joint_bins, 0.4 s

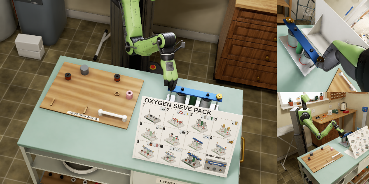R joints 33 15 107 -105 21, 581 -275 149, 0 0 -100, 90 -43 0, 9, tips 27 30 123, 15 65 124, 6 43 65, -10 41 57. Torso joints 706. Base. Camera 1391 -1108 1500, -49 39 -78, 58 81 4

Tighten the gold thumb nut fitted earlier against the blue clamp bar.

128 128 128 128 128 40 129 100 139 123 155 140 128 128 128 128 128 128 128 128 128 128
